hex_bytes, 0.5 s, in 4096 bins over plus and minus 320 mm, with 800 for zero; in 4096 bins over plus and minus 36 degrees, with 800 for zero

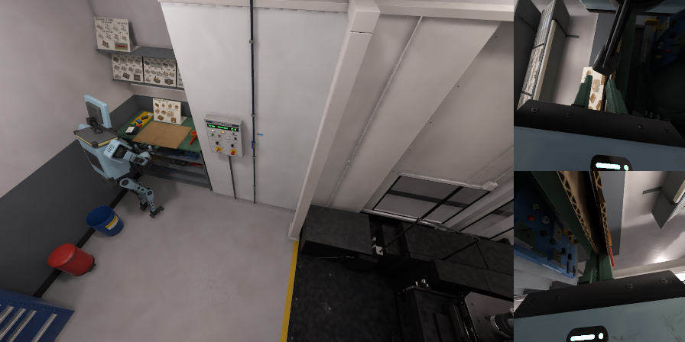R -1229 1726 1929, 74 -2 67, -2 -100 0, 3. L -1396 1704 1946, 77 -17 61, 4 97 22, 25. Base. Camera 2589, 0 75 66, 100 0 0

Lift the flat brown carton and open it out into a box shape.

7FE86A8018098007FBFFF7EB7F48237127FE73BC47800800800
